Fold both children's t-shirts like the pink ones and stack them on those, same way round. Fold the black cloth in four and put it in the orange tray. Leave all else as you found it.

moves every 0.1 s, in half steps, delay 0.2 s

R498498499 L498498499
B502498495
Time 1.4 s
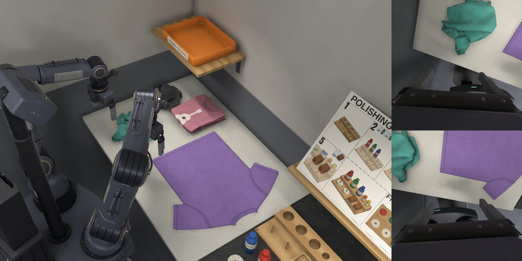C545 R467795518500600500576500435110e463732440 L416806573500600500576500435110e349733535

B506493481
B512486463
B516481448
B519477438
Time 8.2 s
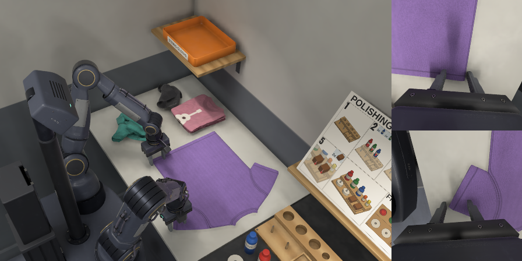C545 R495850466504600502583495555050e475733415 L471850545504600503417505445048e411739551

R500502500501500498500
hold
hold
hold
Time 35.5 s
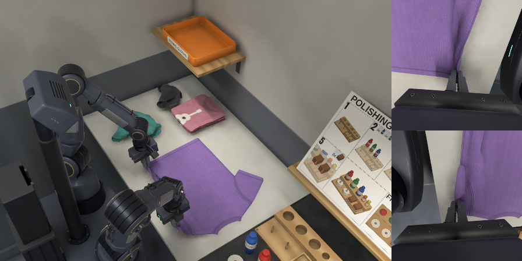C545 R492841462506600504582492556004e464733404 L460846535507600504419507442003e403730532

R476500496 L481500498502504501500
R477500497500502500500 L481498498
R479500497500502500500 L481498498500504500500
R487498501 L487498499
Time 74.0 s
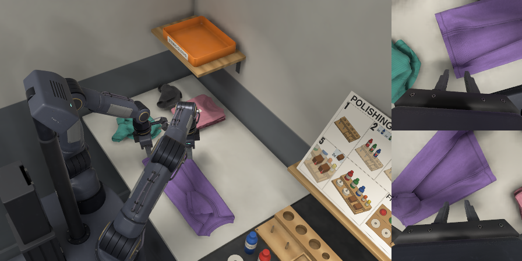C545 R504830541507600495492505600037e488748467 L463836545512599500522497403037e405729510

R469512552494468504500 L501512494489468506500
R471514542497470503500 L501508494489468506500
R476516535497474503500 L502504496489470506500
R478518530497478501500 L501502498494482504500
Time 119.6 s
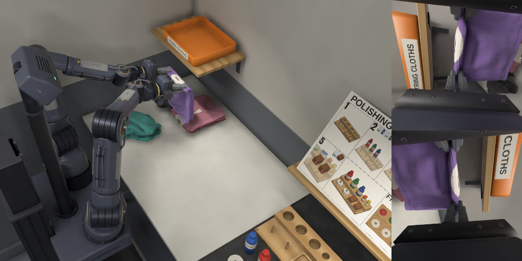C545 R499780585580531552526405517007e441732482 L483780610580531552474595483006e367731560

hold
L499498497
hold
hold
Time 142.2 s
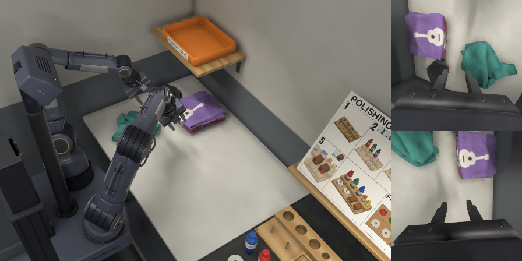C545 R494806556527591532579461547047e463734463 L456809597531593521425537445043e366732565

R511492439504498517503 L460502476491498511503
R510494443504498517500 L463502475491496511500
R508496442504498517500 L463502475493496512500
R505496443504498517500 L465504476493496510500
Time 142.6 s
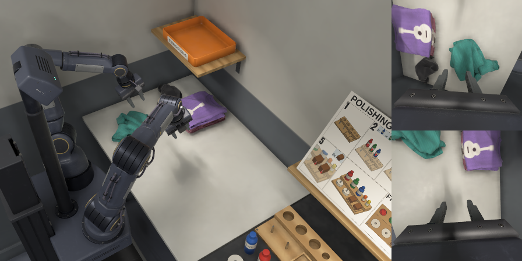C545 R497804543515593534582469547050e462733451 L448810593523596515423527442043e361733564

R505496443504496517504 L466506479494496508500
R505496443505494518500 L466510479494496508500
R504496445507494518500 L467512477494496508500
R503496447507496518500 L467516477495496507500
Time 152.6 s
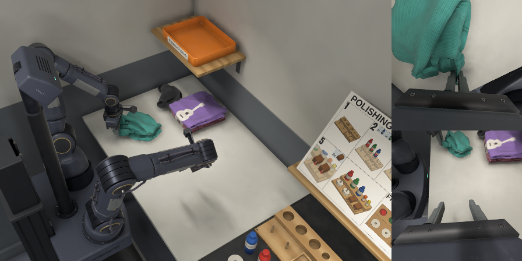C545 R499803503469582548584500555060e454733434 L425843581501600505489505401006e368733567

L518448499
L518446499
L520444498501494494500
L521444496504488486500
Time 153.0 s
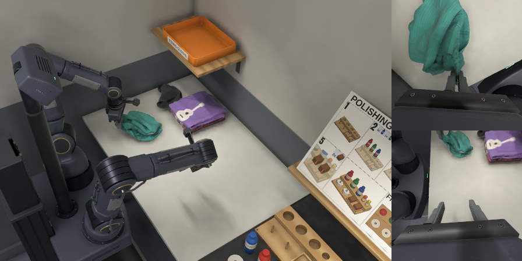C545 R499802503469582548584500555060e454733434 L429832581501600505489505401006e363733565

L524442495505484483500
L525438493505484483500
L527436492503484484500
L528436490503484484500
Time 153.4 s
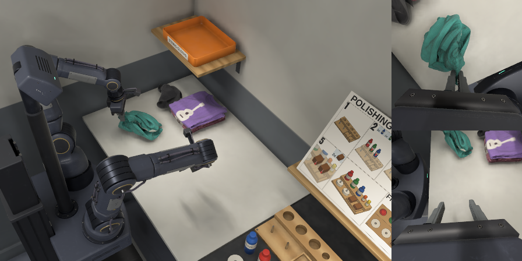C545 R499803503469582548584500555060e454733434 L434820580509599508498509400006e357734563

L533432488505482485500
L536428487505484485500
L536426487503484484500
L536426487504484482500
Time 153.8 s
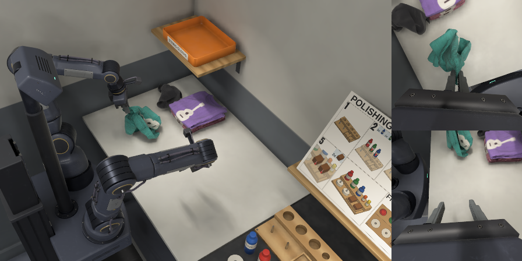C545 R499803503469582548584500555060e454733434 L441806578519597513512511401006e353734563

L539424484505484483500
L540424483505484485500
L542420483505484485500
L539422484505486485500
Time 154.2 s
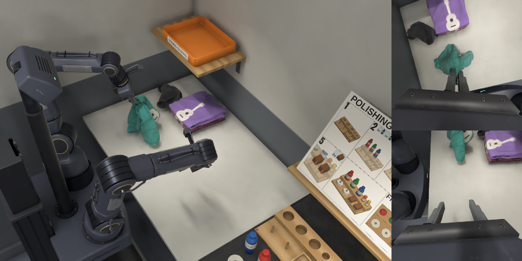C545 R499803503469582548584500555060e454733434 L449790575529594519524512404006e353735563

L524452489502492490500
L509482495
hold
hold
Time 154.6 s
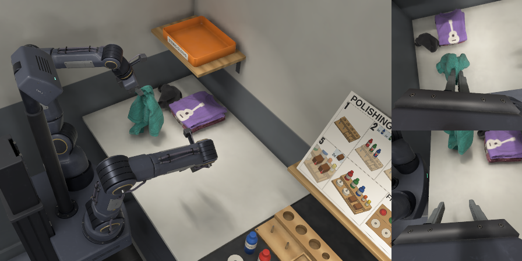C545 R499803503469582548584500555060e454733434 L456777572535591523533511406006e358734564

hold
hold
L496500500
hold
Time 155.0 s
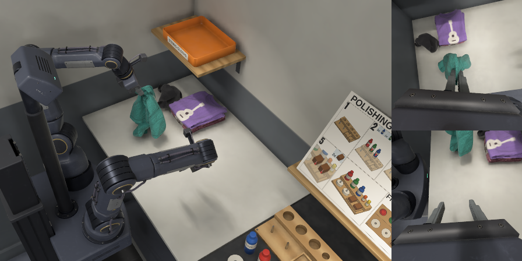C545 R499803503469582548584500555060e454733434 L456777572535591523533511406006e358734564

hold
L498500499
hold
hold
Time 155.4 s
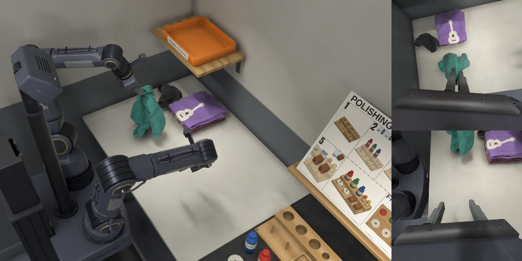C545 R499803503469582548584500555060e454733434 L456778573535591523533511406006e358734564

hold
B500495500
B500482500
B500466500
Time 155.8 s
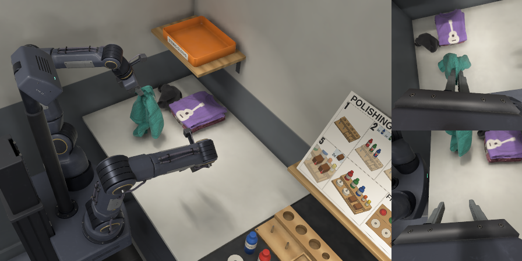C545 R499803503469582548584500555060e454733434 L456778573535591523533511406006e358734564

B500454500
B500451500
B500459500
L493500506501498498500 B500472500
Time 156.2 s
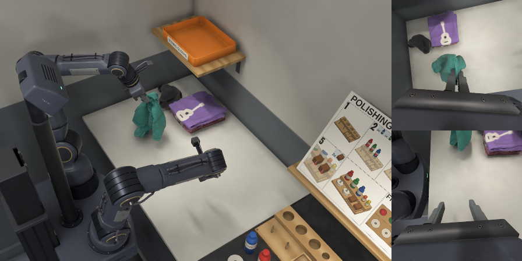C545 R507803490469582548584500555060e460733424 L465778559535591523533511406006e365734554

L493500506
hold
hold
hold
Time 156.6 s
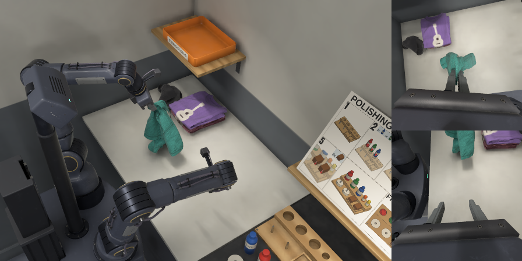C545 R513803482469582548584500555060e467733413 L470778551535590524534512407006e371734543

hold
hold
L498498499
hold
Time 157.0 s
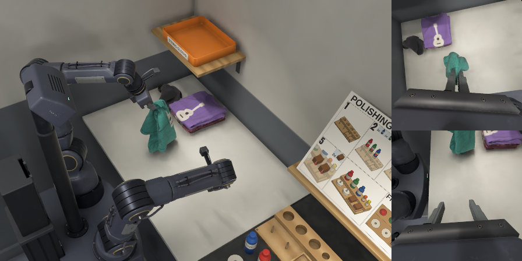C545 R512803483469582548584500555060e467733414 L470778552535590524534511407006e371734543

hold
hold
hold
hold
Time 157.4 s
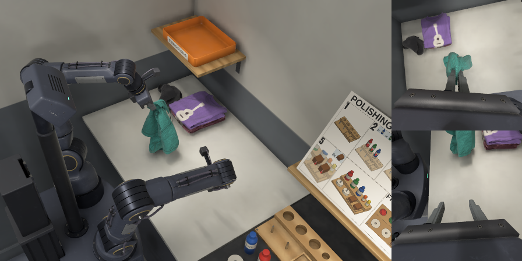C545 R512803483469582548584500555060e467733414 L470778552535590524534511407006e371734543

hold
L506470501503498493500
L515442500505496483500
L520428500507496479500
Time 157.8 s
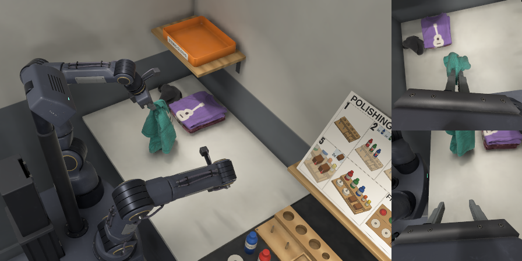C545 R512803483469582548584500555060e467733414 L470777552536590524534511407006e371734543

L520428500507494479500
L519430502506494481500
L519430502506496481500
L520430500507496479500
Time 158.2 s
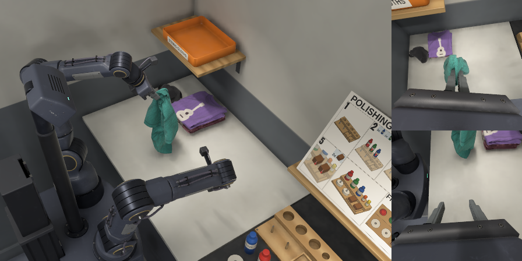C545 R512803483469582548584500555060e467733414 L475761552548582530540510409006e371734543

L520428500507494479500
L520428500507494479500
L521428502507494479500
L520430500509496480500
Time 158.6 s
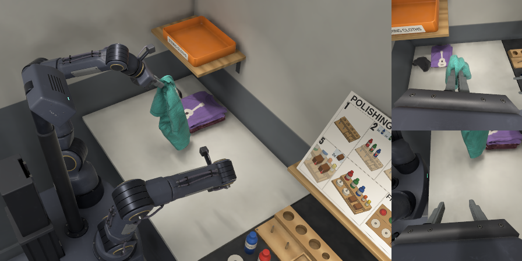C545 R512803483469582548584500555060e467733414 L479748553557574535544509410006e373733544

L520430500509496480500
L519430502507496479500
L519430502507494479500
L519430502507494479500
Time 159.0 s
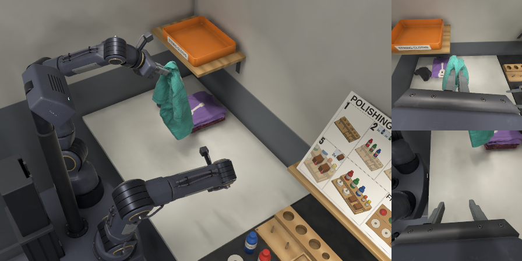C545 R512803483469582548584500555060e467733414 L484733553566563541548507412006e377733544

L520428500507496479500
L518430499507496479500
L518430499507494479500
L519430502507494479500
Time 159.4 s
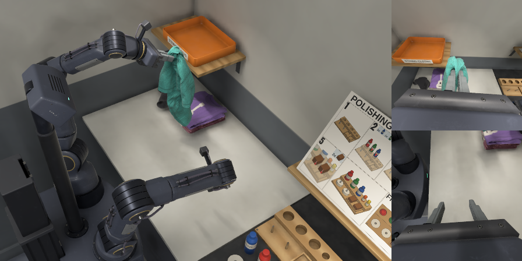C545 R512803483469582548584500555060e467733414 L489716553574549546552503415006e383732543

L519434502508496482500
L511458500506498487500
hold
L496496498
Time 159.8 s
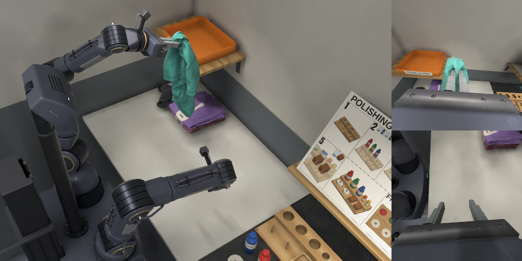C545 R512803483469582548584500555060e467733414 L493705554577539551555500416006e389731542

L496498500
hold
hold
hold
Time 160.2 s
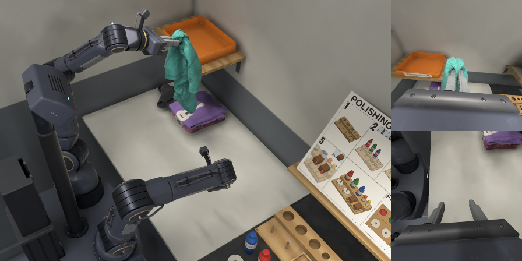C545 R512803483469582548584500555060e467733414 L493704553578537551555500416006e389731542

hold
hold
hold
hold
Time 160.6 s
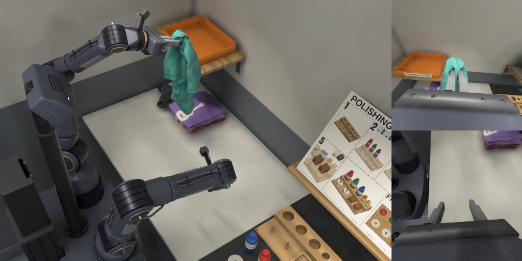C545 R512803483469582548584500555060e467733414 L493704554578537551555500416006e389731542

hold
hold
hold
hold
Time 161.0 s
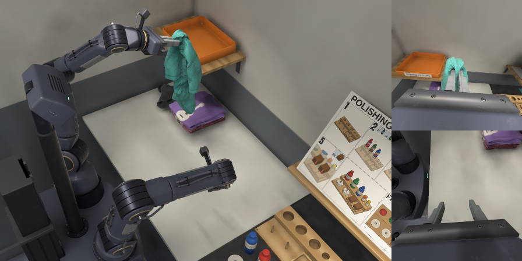C545 R512803483469582548584500555060e467733414 L493704554578537551555500416006e389731542

hold
hold
hold
hold
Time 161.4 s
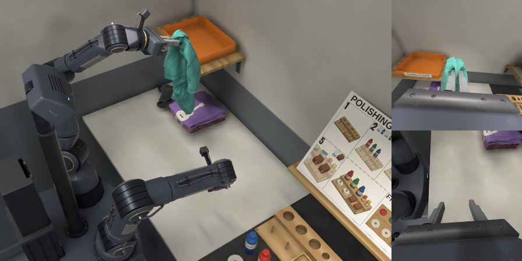C545 R512803483469582548584500555060e467733414 L493704554578537551555500416006e389731542

hold
hold
hold
hold
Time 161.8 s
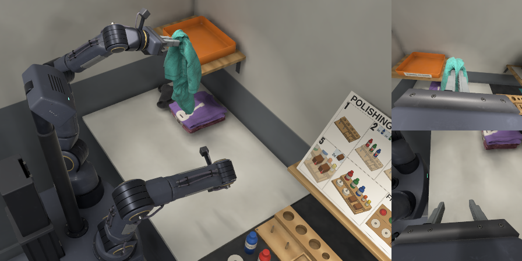C545 R512803483469582548584500555060e467733414 L493704554578537551555500416006e389731542

hold
hold
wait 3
L481524468496500505500
L465550439493500512500
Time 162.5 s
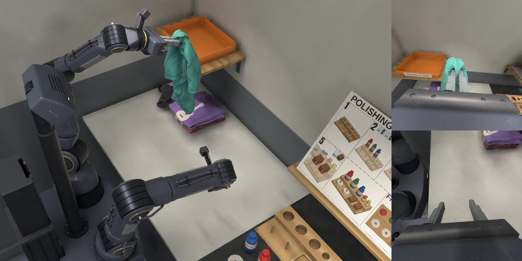C545 R512803483469582548584500555060e467733414 L493704554578537551555500416006e389731542

L460560426491500516500
L464562432491500516500
L470560439489500515500
L473556442489500515500
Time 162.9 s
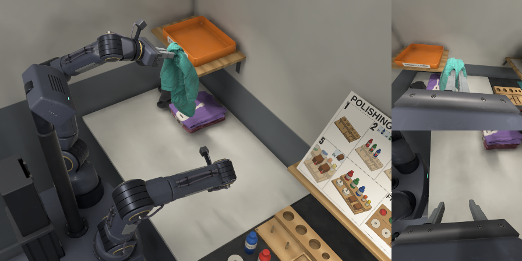C545 R512802483469582548584500555060e467733414 L488712544575545549555500416006e386731542

L476554444489500515500
L480554450491498516500
L484552456491500516500
L488550458489500515500
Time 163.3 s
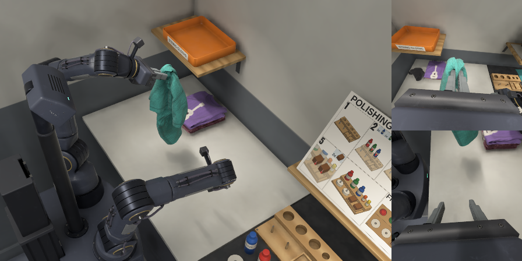C545 R512803483469582548584500555060e467733414 L482725531569556545555500416006e385731542

L490548463489500515500
L491548466489500515500
L493546471489500515500
L497544472491500516500
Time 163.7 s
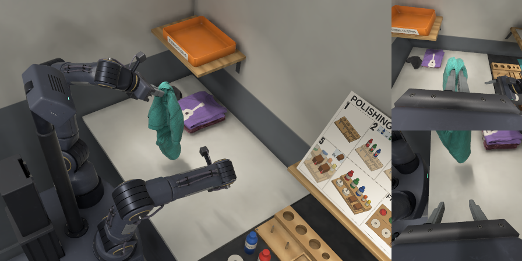C545 R512803483469582548584500555060e467733414 L480736522562566541555500417006e387731541

L501542478491500516500
L505540483490500513500
L507538488
L512536492
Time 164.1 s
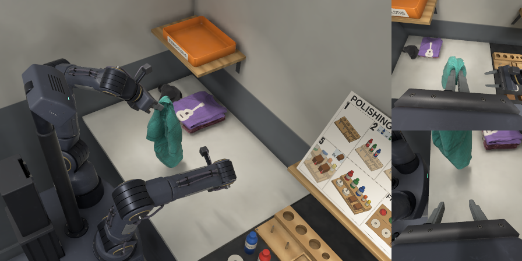C545 R512803483469582548584500555060e467733414 L480747516553577535555500417006e391730540

L516534498500500500500
L521532502
L523532503
L524534504
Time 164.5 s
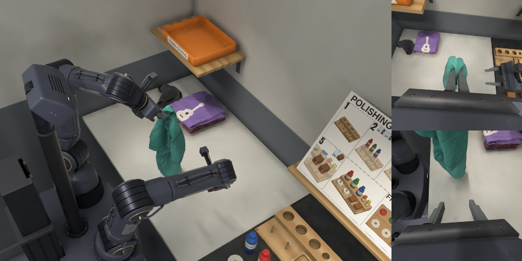C545 R512803483469582548584500555060e467733414 L483754515551579534555500417006e393730540

L525536507501500498500
L525538509502500496500
L526540509504500495500
L526538511504500495500
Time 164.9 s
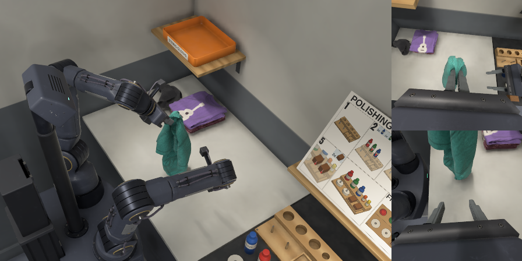C545 R512803483469582548584500555060e467733414 L489762516552579534555500417006e395730540

L529542513502500494500
L531542514502502494500
L534542513502500494500
L533542514505500493500
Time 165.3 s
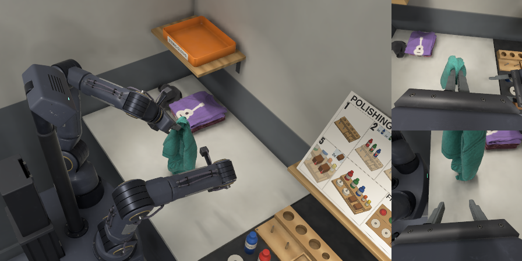C545 R512803483469582548584500555060e467733414 L495771518554576536555500417006e398731540

L535544515
L536544518502500494500
L538544519502500494500
L540546519503500493500
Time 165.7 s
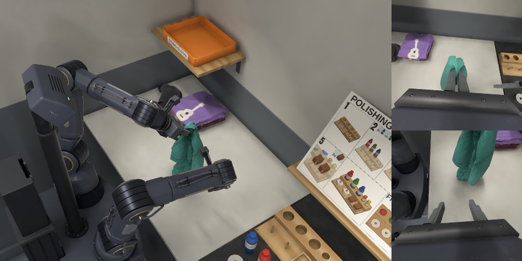C545 R512803483469582548584500555060e467733414 L503780521557573538555500416006e403731539

L543548521504500495500
L544550524504500495500
L546548524502500494500
L548548525502500494500
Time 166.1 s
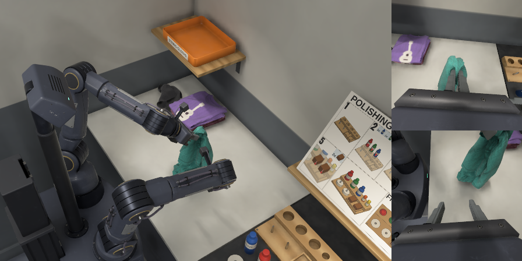C545 R512803483469582548584500555060e467733414 L512791526559570540555500417006e410732539

L550550526502500494500
L549552528503502493500
L550552530503502493500
L552552531504500495500
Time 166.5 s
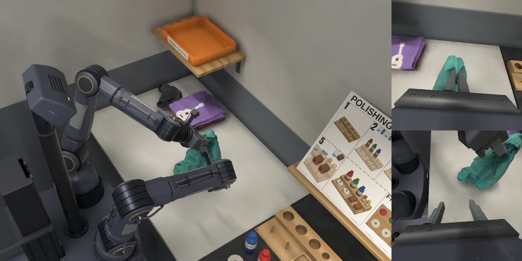C545 R512803483469582548584500555060e467733414 L523802531561567541555500417006e420735538

L555554533504498495500
L557556534502500494500
L559558534502502494500
L558556536502500494500
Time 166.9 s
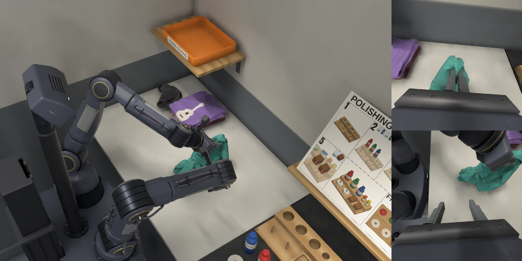C545 R512803483469582548584500555060e467733414 L535813538564564543555501417006e432741538

L559556539503500493500
L563560541503500493500
L564562543504500495500
L561558540504500495500
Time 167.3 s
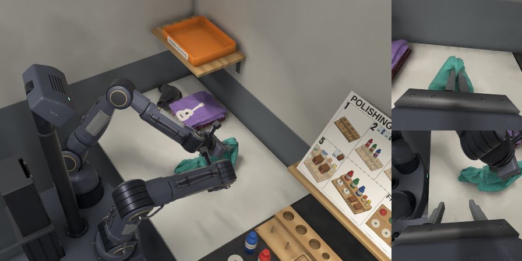C545 R512803483469582548584500555060e467733414 L548826545566561544555500417006e444750537

L535534524e533542510
Le511516509
L499496502
L497496501
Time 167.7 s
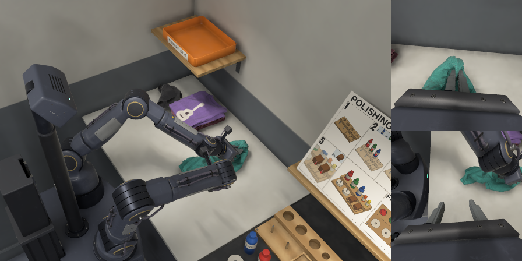C545 R513803483469582548584500555060e467733414 L560838553568558545555501417006e455761538

hold
hold
L498496499
L497496501
L497496501
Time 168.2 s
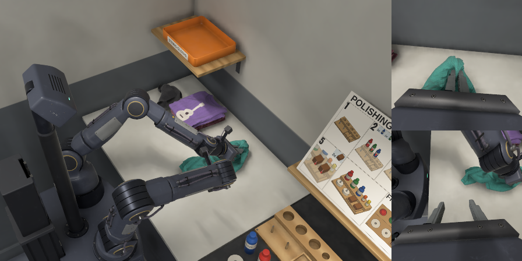C545 R512803483469582548584500555060e467733414 L560838553568558545555500417006e455761539

hold
hold
L497496501500500500504
L497494501500500500514
hold
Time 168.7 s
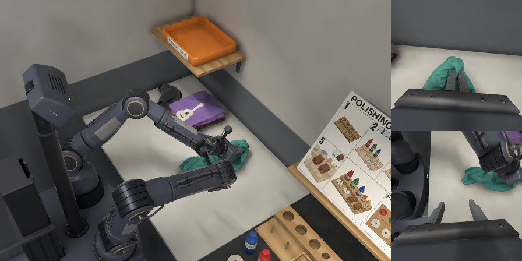C545 R512803483469582548584500555060e467733414 L560838553568558545555500417006e455761539

L498496499499500497524
hold
L498496499500500500500
hold
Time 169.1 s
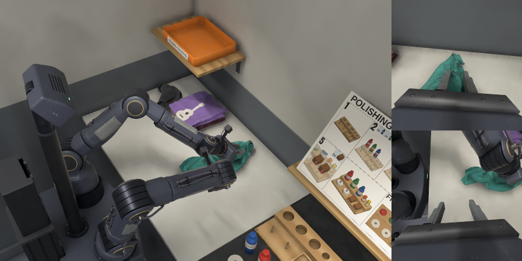C545 R512803483469582548584500555060e467733414 L560837553569557545555500417030e455761539

L497498501
hold
L497498501500500500503
L494488499498500504500
L489476495495500507507
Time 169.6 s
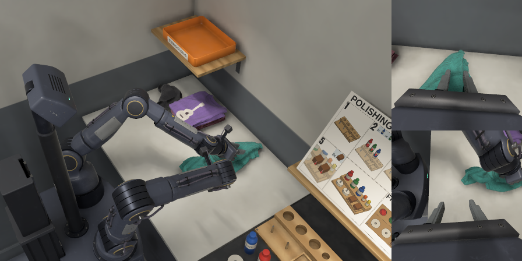C545 R512803483469582548584500555060e467733414 L560837553568558545555500417030e455761539

L482460492494500508500
L476450490493500510508
L470448489493500510500
L467454490493502510500
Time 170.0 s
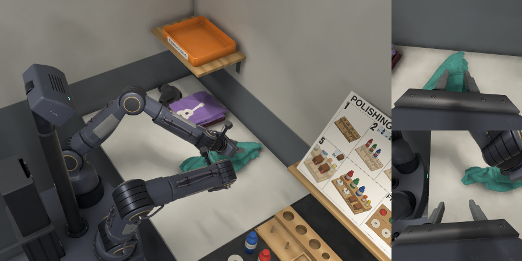C545 R512803483469582548584500555060e467733414 L558831552565562543555500417040e452758540

L463462490496512514500
L457470492500522520500
L450474496501526522500
L440474498501526522500
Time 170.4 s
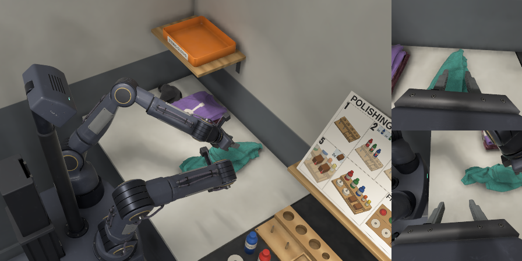C545 R512803483469582548584500555060e467733414 L551822550561570537550502413040e445752544

R497500501497500497500 L432474501501526522500
R497500503494500493497 L428476501501528522503
R494502508492500492500 L425478502500528524500
R493504510491500492500 L427482503503526523500
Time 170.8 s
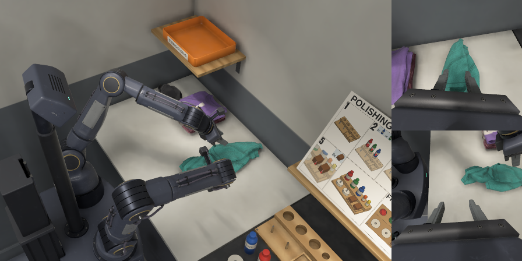C545 R513803483470583547584499555060e467733414 L538817549555579527531510406040e435748551

R494508513491502492500 L427486503503526523500
R493510517492502494500 L428488501500526524500
R491512520492500494497 L433490499500526524500
R491514520492500492495 L443494497501528522500
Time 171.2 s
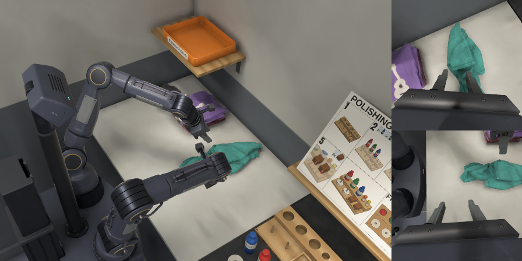C545 R512804485475587541584498554057e466733414 L523813550546587518510515402043e423744557

R490516524492500492500 L446496494501532518500e472502520
R489516526492500492500 L450498494499534513500
R487518529491500492500 L452502494498536510500
R486518531491502492497 L453502493499536508500
